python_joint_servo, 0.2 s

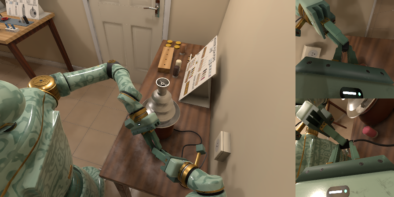R joints 94 21 -68 58 -81 117 -70, 552 -40 217, -52 75 -41, 70 10 -70, 29. L joints 96 34 -72 114 -127 66 -56, 544 -18 218, 39 -68 -63, -70 23 -68, 17. Torso joints 208. Base. Camera 483 -288 792, 8 67 -74, 99 -11 0
right.servo_j([1.645, 0.369, -1.192, 1.011, -1.416, 2.049, -1.229])
right.gripper.move(0.029)
left.servo_j([1.679, 0.585, -1.260, 1.992, -2.214, 1.156, -0.979])
left.gripper.move(0.017)
torso.move(0.208)
base.move(0.000, 0.000, 0.000)

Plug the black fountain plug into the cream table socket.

right.servo_j([1.647, 0.367, -1.194, 1.005, -1.417, 2.053, -1.233])
right.gripper.move(0.052)
left.servo_j([1.679, 0.585, -1.261, 1.992, -2.212, 1.157, -0.980])
left.gripper.move(0.000)
